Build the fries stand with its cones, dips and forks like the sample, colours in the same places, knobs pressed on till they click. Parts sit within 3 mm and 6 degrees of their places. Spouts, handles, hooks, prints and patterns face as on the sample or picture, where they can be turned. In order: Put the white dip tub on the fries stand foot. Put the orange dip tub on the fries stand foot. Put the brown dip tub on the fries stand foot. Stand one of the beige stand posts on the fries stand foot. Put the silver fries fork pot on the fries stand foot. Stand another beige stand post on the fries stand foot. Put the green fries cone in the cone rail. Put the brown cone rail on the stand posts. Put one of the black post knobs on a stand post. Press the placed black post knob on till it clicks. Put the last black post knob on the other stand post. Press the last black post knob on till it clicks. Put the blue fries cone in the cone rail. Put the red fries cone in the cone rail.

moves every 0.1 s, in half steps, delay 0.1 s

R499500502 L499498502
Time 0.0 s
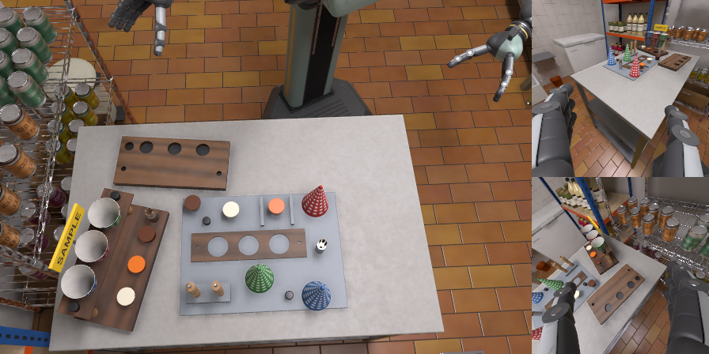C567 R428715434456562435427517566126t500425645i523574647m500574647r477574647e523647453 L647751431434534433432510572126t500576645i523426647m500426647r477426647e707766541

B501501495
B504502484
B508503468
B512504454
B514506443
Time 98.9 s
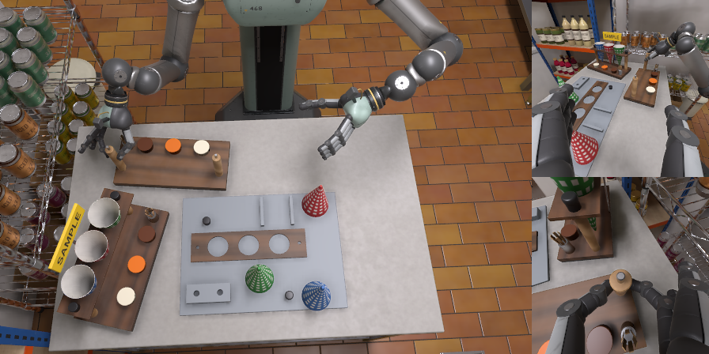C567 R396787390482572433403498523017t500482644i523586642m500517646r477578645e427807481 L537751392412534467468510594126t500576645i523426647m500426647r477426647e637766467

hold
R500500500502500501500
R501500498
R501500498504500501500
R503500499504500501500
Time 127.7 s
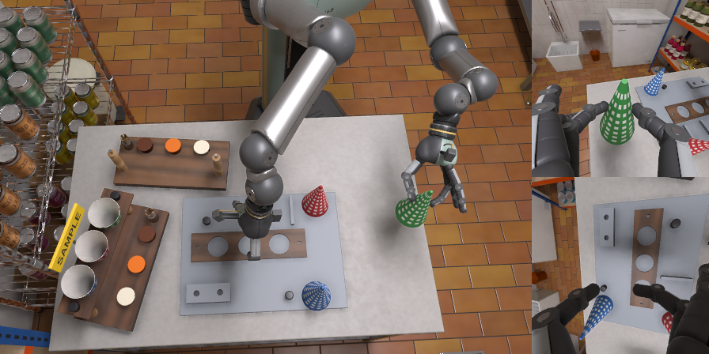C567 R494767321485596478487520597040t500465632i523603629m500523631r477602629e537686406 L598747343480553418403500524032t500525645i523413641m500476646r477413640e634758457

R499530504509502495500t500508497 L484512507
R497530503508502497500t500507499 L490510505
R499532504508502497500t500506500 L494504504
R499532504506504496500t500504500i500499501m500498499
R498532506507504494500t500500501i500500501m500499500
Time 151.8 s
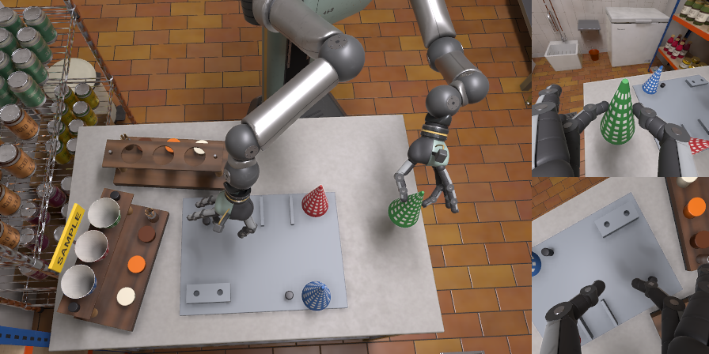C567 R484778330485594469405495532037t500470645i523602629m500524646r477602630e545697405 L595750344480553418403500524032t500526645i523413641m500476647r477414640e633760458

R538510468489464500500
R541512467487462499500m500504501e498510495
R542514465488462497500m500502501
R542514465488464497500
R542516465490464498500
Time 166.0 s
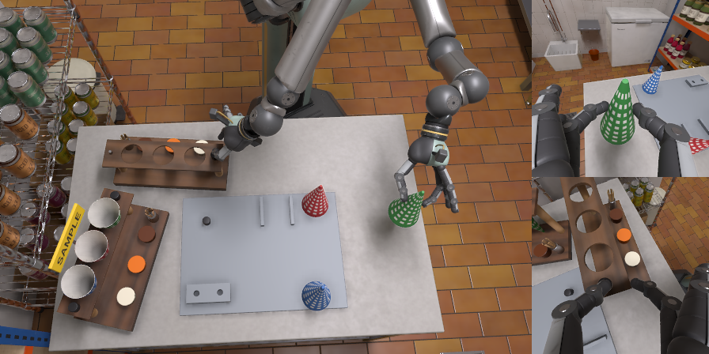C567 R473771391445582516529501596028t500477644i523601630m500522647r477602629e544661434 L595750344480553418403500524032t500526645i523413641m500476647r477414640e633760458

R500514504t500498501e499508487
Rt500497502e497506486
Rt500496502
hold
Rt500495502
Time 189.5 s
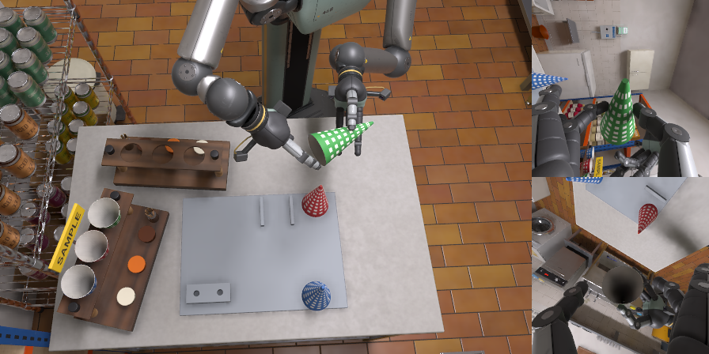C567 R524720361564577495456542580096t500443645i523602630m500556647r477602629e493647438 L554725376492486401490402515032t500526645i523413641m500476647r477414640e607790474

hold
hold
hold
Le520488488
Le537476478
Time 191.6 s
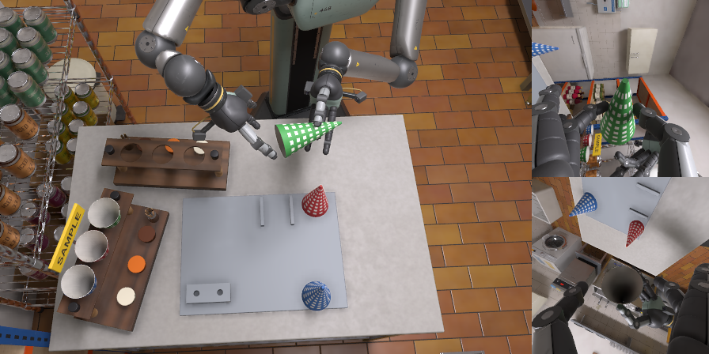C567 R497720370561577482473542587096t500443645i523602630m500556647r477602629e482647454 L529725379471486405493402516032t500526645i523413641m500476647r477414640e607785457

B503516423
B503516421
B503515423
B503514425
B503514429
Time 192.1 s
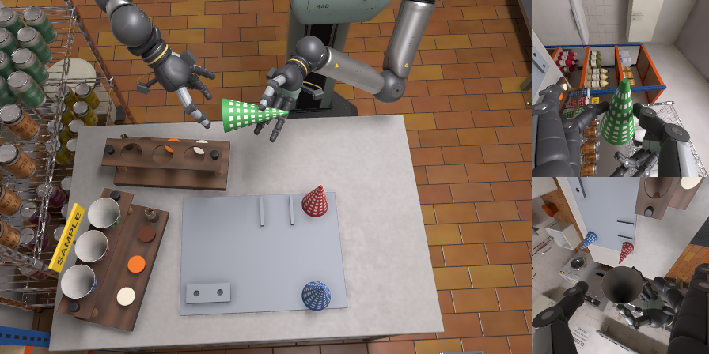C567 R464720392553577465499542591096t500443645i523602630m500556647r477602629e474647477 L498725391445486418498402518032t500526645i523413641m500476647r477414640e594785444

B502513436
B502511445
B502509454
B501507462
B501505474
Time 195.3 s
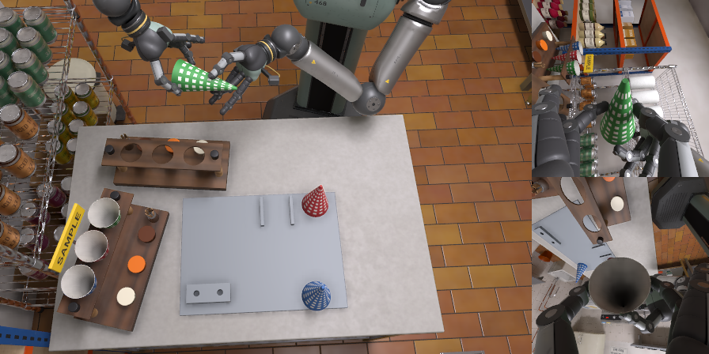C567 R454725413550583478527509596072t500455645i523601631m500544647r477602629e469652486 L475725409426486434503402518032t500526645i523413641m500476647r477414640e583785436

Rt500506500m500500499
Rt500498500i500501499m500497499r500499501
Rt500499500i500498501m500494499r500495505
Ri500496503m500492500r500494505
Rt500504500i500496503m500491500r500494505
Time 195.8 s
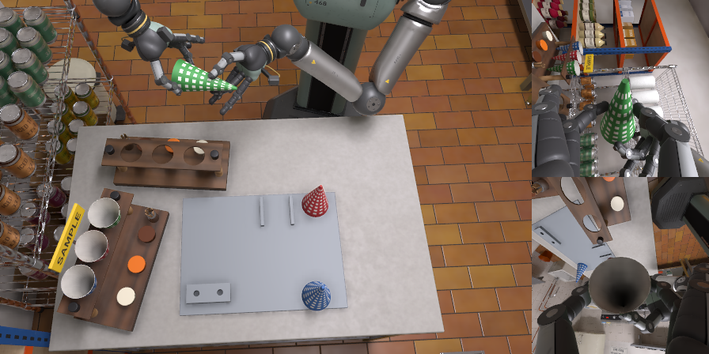C567 R454725413550583478527509596069t500454645i523598633m500540646r477600631e469652486 L475725409426486434503402518032t500526645i523413641m500476647r477414640e583785436

Ri500498501m500493500r500494505
Rt500506500r500494505
Rt500505500i500502499r500495503
Rr500499500 Lt500496499m500505498
Rm500493499 Lt500499500m500502500
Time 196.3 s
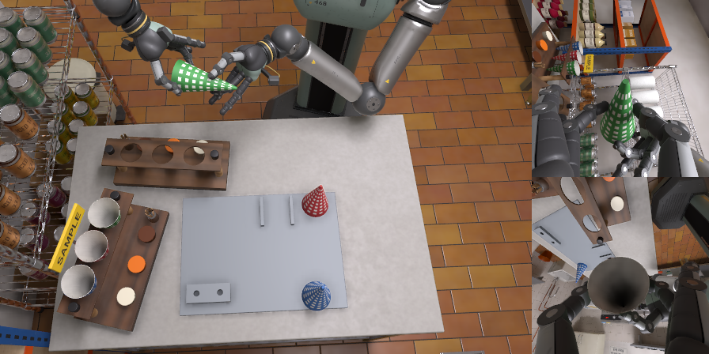C567 R454725413550583478527509596067t500455645i523591638m500540647r477591639e469652486 L475725409426486434503402518032t500526645i523413641m500476647r477414640e583785436

Lt500501500m500499500
hold
Lt500501500m500499500
Lt500501500
Lt500503500m500497500
Lt500506500i500495497m500494500r500495497
Li500490493m500494500r500490493
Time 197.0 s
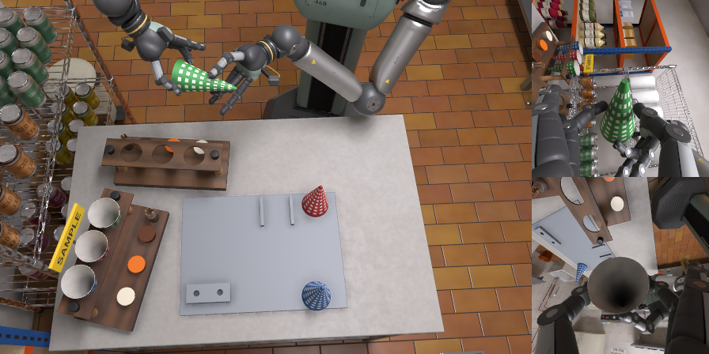C567 R454725413550583478527509596067t500455645i523594637m500539647r477589640e469652486 L475725409426486434503402518039t500530645i523412640m500472647r477413640e583785436

Li500488492r500488492
Li500490492r500489493
Li500493494r500493495
Lr500496497
Li500497498
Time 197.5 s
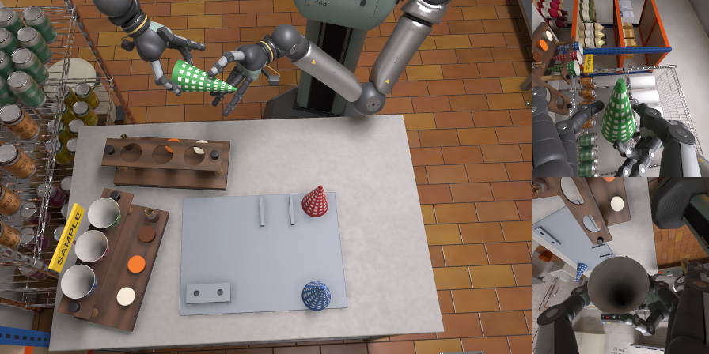C567 R454725413550583478527509596067t500455645i523594637m500539647r477589640e469652486 L475725409426486434503402518047t500533645i523399630m500468647r477399630e583785436

hold
hold
R497498503 L509498504e502506507
R490498505 L515498506e502514516
R474498505501500503500 L523500511e505524526
R461498502503502508500 L534502513e514522520
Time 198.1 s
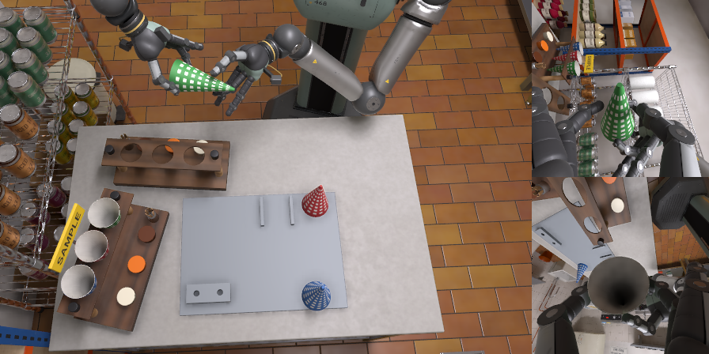C567 R451725413550584478527509596067t500455645i523594637m500539647r477589640e467653486 L477725409426486434503402518047t500533645i523397629m500468647r477398629e583788440

R456498491504504517500e491508490 L546500514e522518509
R458498481507506526500e512502481 L556496511t500501500m500499500e528512500
R467498474509506531500e535500466 L562486496498498495500t500503500m500497500e529504486
R472500474512508535500e552498454 L560476472497498490500e531494476
R475502475511508537500e561502449 L554474444496498483500e530504490
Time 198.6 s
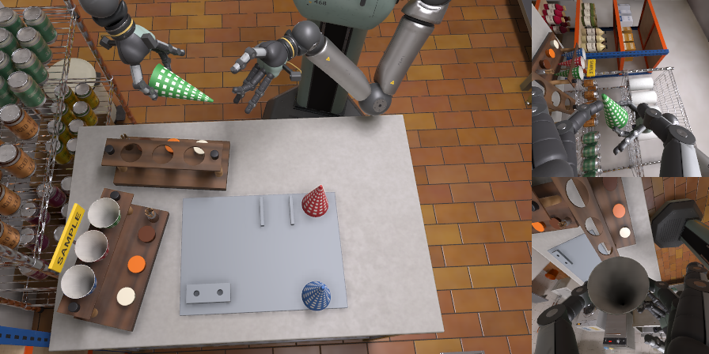C567 R439725408528594483530508595067t500455645i523594637m500539647r477589640e472653479 L491723408426488433499402519051t500535645i523398629m500466647r477398629e591790438

R477502476511508537500 L550478423495498479500e518522520
R478502479511508537500 L549488412494496476500e496532548
R478502479513508537500e566524436 L553498409492496471500e470530566
R482504480514508536500e559532437 L551510413493496469500e467516545
R482506480514508536500 L550518410493496467500e477496510
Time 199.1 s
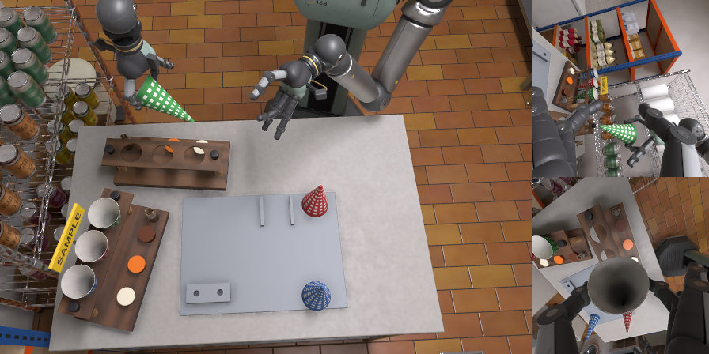C567 R431727402494600495534507594067t500455645i523594637m500539647r477589640e490657464 L504721384428503431474406524052t500536645i523398629m500466647r477398629e589796448

R482506480515508534500 L549522412492496467500e486484486
R484508481515508534500 L550526416492496465500e486478475
R484508481515506534500 L546526421492496465500
R481510482517506534500 L543526422493494463500
R481512482517508534500 L542528424495494464500e489476472
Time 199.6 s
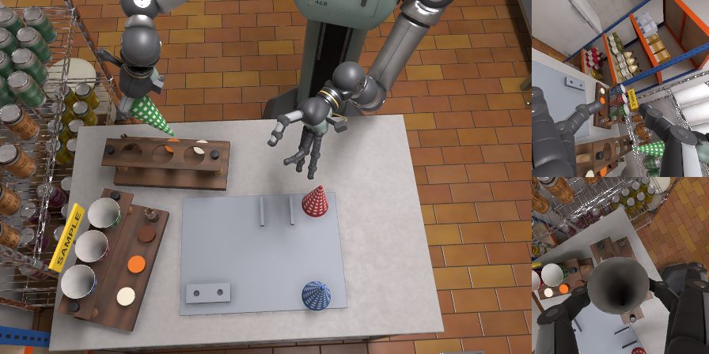C567 R425729397464593511539504592067t500455645i523594637m500539647r477589640e504667451 L517729360435521427444422528052t500536645i523398629m500466647r477398629e585791442

R481514482517508534500 L542532424495496464500e500480472
R480516479517508534500 L539538427495496464500e524482460
R479518481518508535500 L542538426495494464500e548482450
R482522480519506533500 L542542426495494464500e550482455
R479528481517508533500 L541546428495494464500
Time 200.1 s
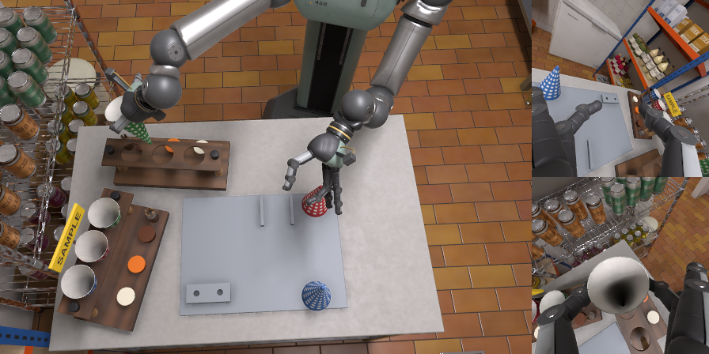C567 R418734391439574529545501589067t500455645i523594637m500539647r477589640e510684440 L528740339449537422420447528052t500536645i523398629m500466647r477398629e591785432

R479538483518508531500 L540554430497494464500
R481546484517506528500 L538558431497496464500
R487562489513504522500 L535562432496496466500
R493572495508502514500 L536568437497496469500
R497578501 L536576441497494469500
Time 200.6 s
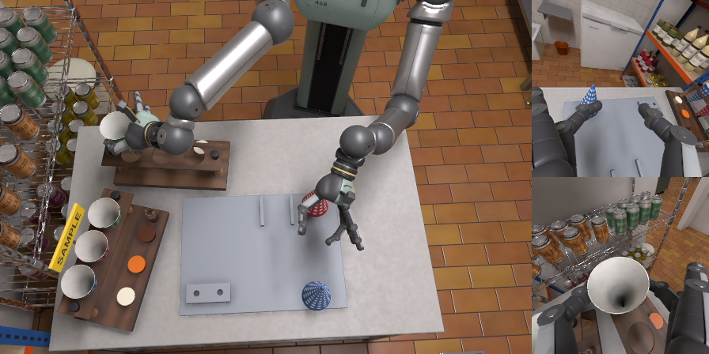C567 R414749387427554542549500587067t500455645i523594637m500539647r477589640e509704432 L538757319467548419406477525052t500536645i523398629m500466647r477398629e607779421

R499574504 L531580448498496471500
R500558504500500500500 L525584458499496476500e536476480
R501538503 L519582469497496480500e527482485
R501518503 L514564482500498485500e514490491
L506540491499500491500
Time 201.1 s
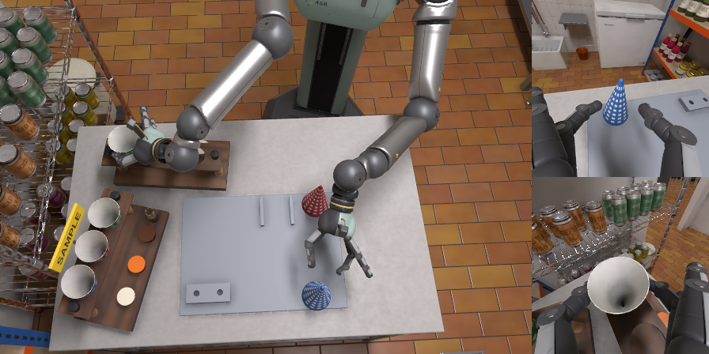C567 R413762387426553542550500587067t500455645i523594637m500539647r477589640e509711431 L544779307481553417402498521052t500536645i523398629m500466647r477398629e616775417

L501516498
hold
hold
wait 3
R500498504 L499498504
R498498506 L497498503
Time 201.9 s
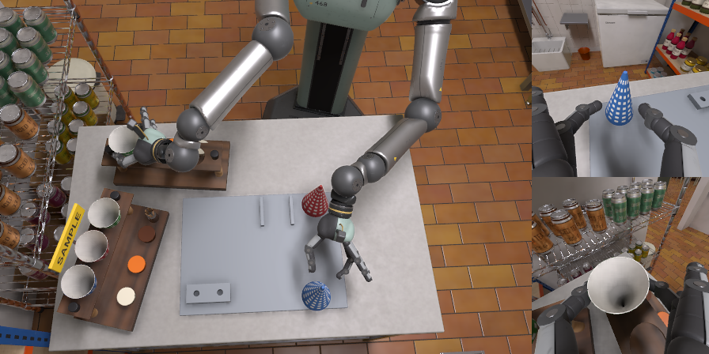C567 R413762387426553542549500587067t500455645i523594637m500539647r477589640e509711431 L544782307482553417402500522052t500536645i523398629m500466647r477398629e617775417

hold
hold
hold
R500502504
R498508506
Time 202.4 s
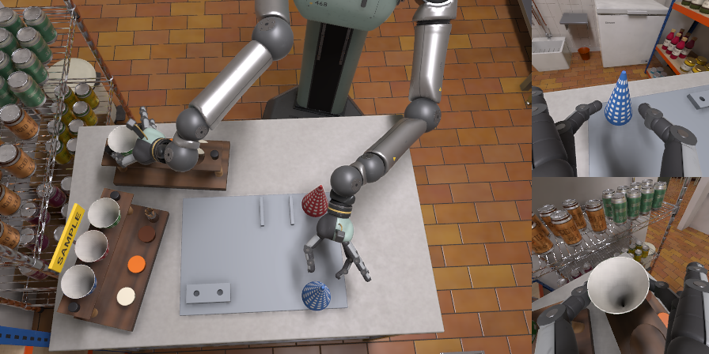C567 R413763387426553542549500587067t500455645i523594637m500539647r477589640e509711431 L543782307481553417402500522052t500536645i523398629m500466647r477398629e617775417

R496516505499502502500
R496524505
R498528506
R499528504
R499526504
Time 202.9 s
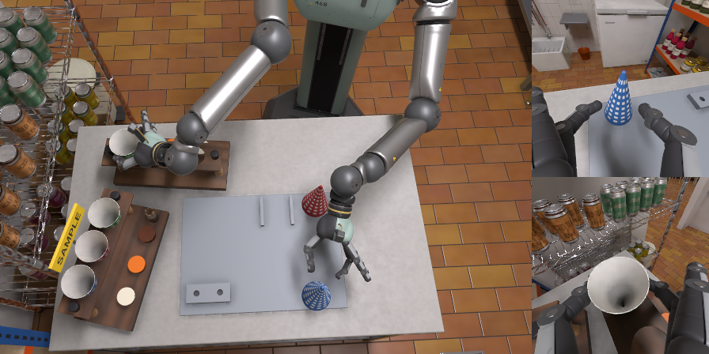C567 R412769388426553543550500586067t500455645i523594637m500539647r477589640e508715430 L543782307481553417402500522052t500536645i523398629m500466647r477398629e617775417

R500524504
R501516503
R501514503
R500508504
R500504504
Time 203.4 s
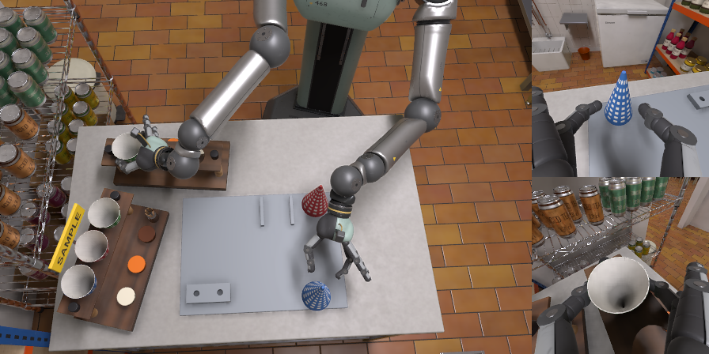C567 R412774388426553543550500586066t500455645i523594637m500539646r477589640e507718430 L543782307481553417402500522052t500536645i523398629m500466647r477398629e617775417

hold
R501500503
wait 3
R499496502 L499500497
R499494502502500501500 L496504488t500498500m500502500
R499492502 L493508480t500497499i500501501m500505499
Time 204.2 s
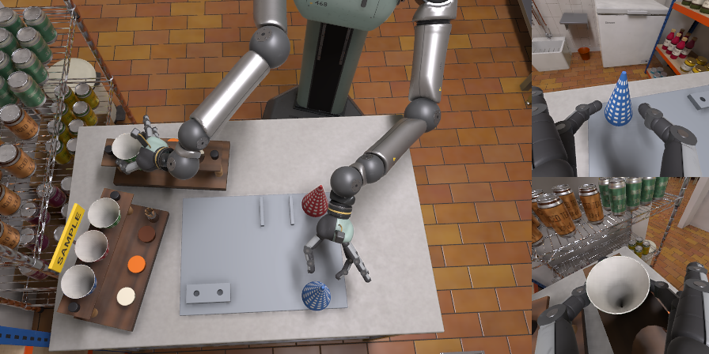C567 R412774388426552543550500586066t500455645i523594637m500538646r477589640e507718430 L543782305482553417402500522052t500536645i523398629m500466647r477398629e616774416

R501492503503500499500 L492512476t500495499i500504503m500508499r500503503
R501496503 L494514476t500498500i500500499m500502500r500500499
R501502503 L497516480t500501500i500499499m500498500r500499499
R501504503 L498516482t500501500r500498498
R500504504i500499500m500495500r500504497 L498512484m500498500
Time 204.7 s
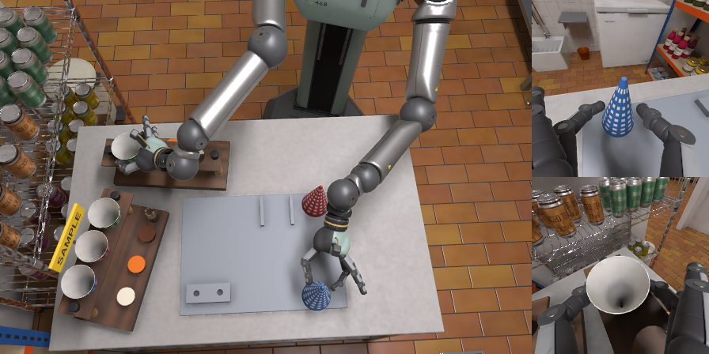C567 R412774387427552544550499586066t500455645i523594637m500538646r477589640e506718430 L541787298481553417402500522047t500533645i523398629m500469646r477397629e611771414

Rt500501500i500499500m500498500r500501499 L498510489
Rt500499500i500501500m500501500r500501500 L498508493
R501498503i500501500
Rt500498500i500501500m500501500
Rm500501500
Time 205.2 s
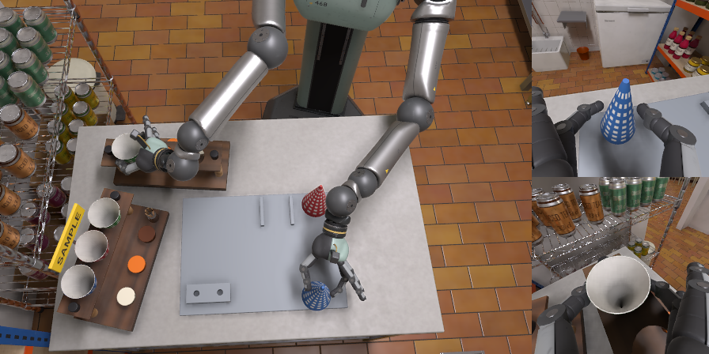C567 R412774387427552544550499586068t500454645i523594636m500540646r477589640e506718430 L541789296482553417402500522047t500533645i523398629m500468646r477397629e610770414

Rt500496500m500503500 Lt500499500m500501500
Rt500493500i500503498m500508500r500504497 Lt500495500m500505500
Rt500490500i500505496m500512500r500509494 Lt500492500m500508500
Rt500492500r500510492 Lt500489500m500511500
Rt500496500i500506495r500509493 Lt500494500m500505500
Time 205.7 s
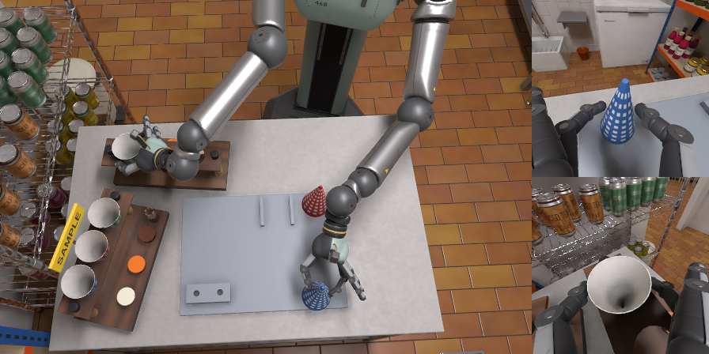C567 R412774388427552544550499586087t500446645i523597634m500550647r477596635e506718430 L541789296482553417402500522034t500527645i523398629m500475646r477397629e610770414

Rt500499500r500506495 Lt500496499i500502502m500506499r500503502
Rt500501500i500504497 Li500506505m500506498r500506505
Rr500501499 Lt500495499m500508498r500506505
Rr500502498 Li500506505r500506504
Ri500502498r500503497 Li500506505r500506505
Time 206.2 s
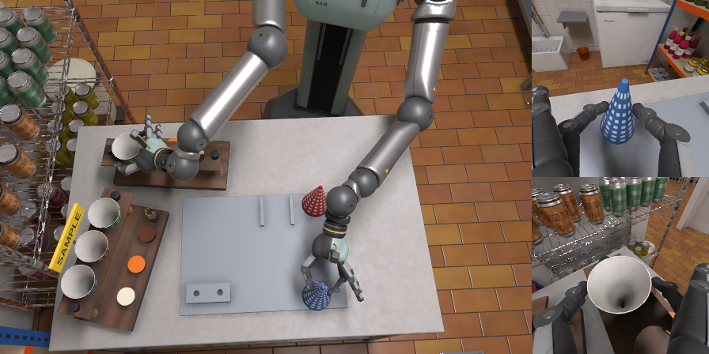C567 R412774388427552544550499586089t500446645i523601631m500552646r477600631e506718430 L541789296482553417402500522031t500525645i523403634m500477646r477404634e610770414

Li500506504r500506504
Rr500503497 L501496503i500503502r500505504
R503492503 L501490503r500506504
R506484502i500503497 L499478504i500503501
R509472499 L497454507501500503500e497484492
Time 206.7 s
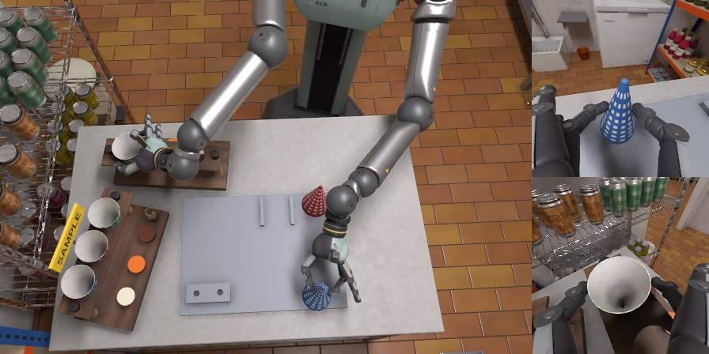C567 R412773387427552544550499586089t500446645i523601631m500552646r477600631e506717430 L541787296481553417402500522031t500525645i523409638m500476646r477412640e609769414

R511460498501500498500t500498500m500502500 L494430515502500507500i500504502r500502501e497484492
R513444499496498494500t500497500m500504500 L487414527501502513500e493494497
R514434503492498488500t500497500m500503500 L477410543503504519500e486502503
R512436509488496482500 L471412553505504521500
R508442514482492476500 L465416562504504523500
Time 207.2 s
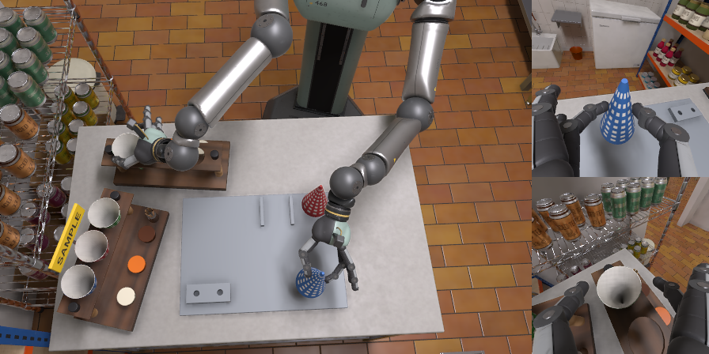C567 R415759387430560539549499587094t500443645i523601631m500555646r477600631e509705432 L536765305473552419404486524031t500525645i523412640m500476646r477414641e608770414

R511448517479490470500 L460424570505504526500
R512452520478490468500 L458430576504504527500
R511458521478492468500 L456436579505504530500
R513464522478492468500 L455442581505506532500
R513468522479490470500 L453448582505506532500e451524537
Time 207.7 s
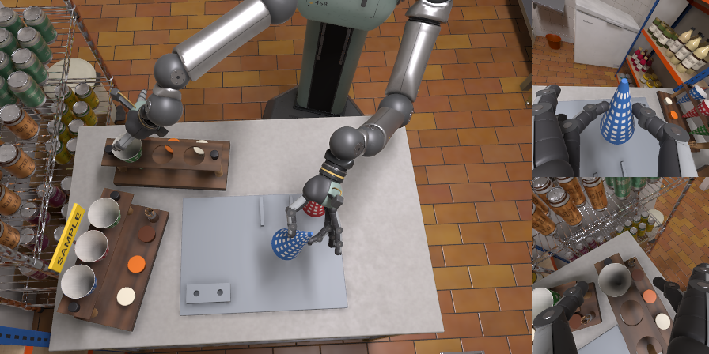C567 R419748391448583519541505591095t500443645i523601631m500555646r477600631e509684440 L524747325456546423412460527031t500525645i523413640m500476646r477414641e595777423

R513468522479490470500 L452452584505504532500
R515470523477490470500 L451454586507504533500
R514472525478490468500 L450458590506506534500
R513476527478492468500 L449462592506506534500
R516478526478492468500 L449466592504506534500e477524543
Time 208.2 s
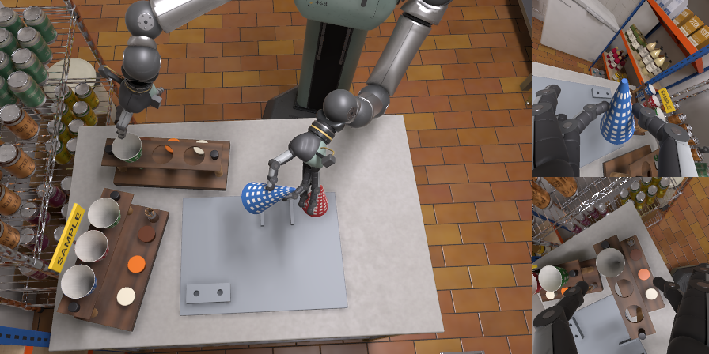C567 R423741396473596496535514593095t500443645i523601631m500555646r477600631e502669450 L510736349439534428430434527031t500525645i523413640m500476646r477414641e582784436

R518478526479490470500 L449468592504506534500e497524529
R518478526479490470500 L449472592506506534500e505522526
R518482524479490470500 L450476590505506532500e508522524
R518484526477490470500 L449478592504506529500e509520521
R517484528478490468500 L449482592504506527500e505518519
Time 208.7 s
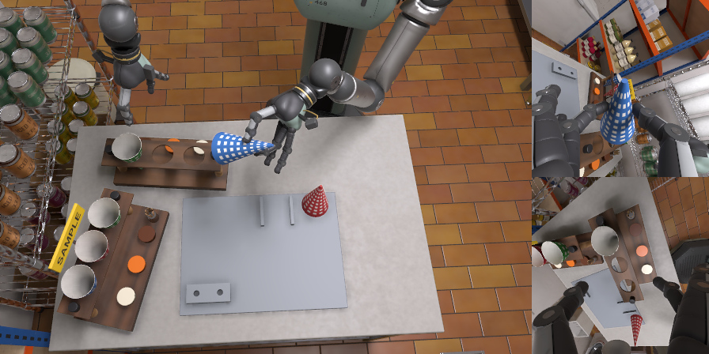C567 R428736402501597475532523592095t500443645i523601631m500555646r477600631e491659461 L496729374428517433455415527031t500525645i523413640m500476646r477414641e584791443

R519484529478490468500 L446484595504504527500e502512518
R521488530479492470500e436480554 L446488595504504527500e497508514
R523488530479492470500e434482560 L450494596503504525500e493502506
R524488531477490470500e432490559 L454502591503502520500e490496503
R524490531477490470500e428494564 L455506583503502519500e490488494
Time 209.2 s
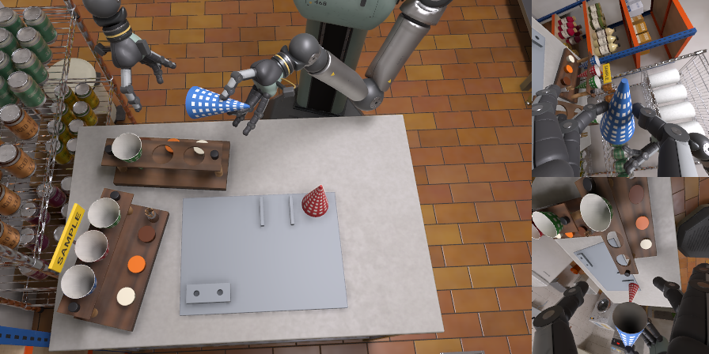C567 R433733409531585457532533589095t500443645i523601631m500555646r477600631e475653477 L481727400423502437477406525031t500525645i523413640m500476646r477414641e583792445

R526492534479490470500e430500563 L466508560504502512500e490490494
R529492537479490470500e432506564 L480508540502502507500e490496503
R530494538479490470500e436510565 L494504521
R533494537482492474500e444514555
R527496530486494480500e461512540
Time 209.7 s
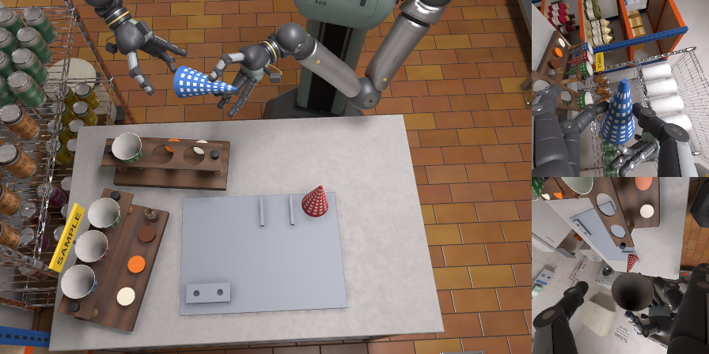C567 R441731418555564446535541584095t500443645i523601631m500555646r477600631e459654494 L475729410422498438483404524031t500525645i523413640m500476646r477414641e582791445

R521498523491496486500e469512531
R513498511e481508516
R505498504498498499500
hold
hold
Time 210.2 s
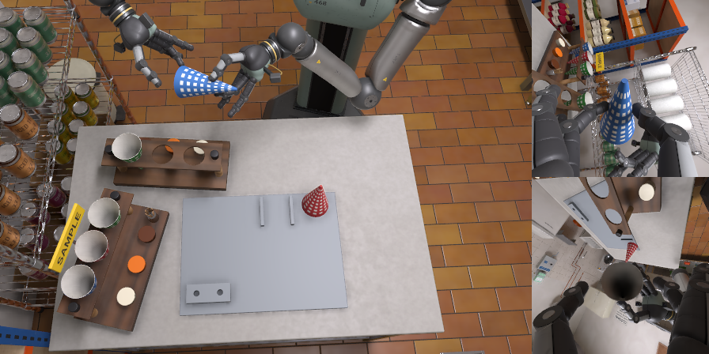C567 R444731420560557445535543583095t500443645i523601631m500555646r477600631e456655499 L476729409422498438483404524031t500525645i523413640m500476646r477414641e582791445

hold
hold
hold
R506498502
L506498502
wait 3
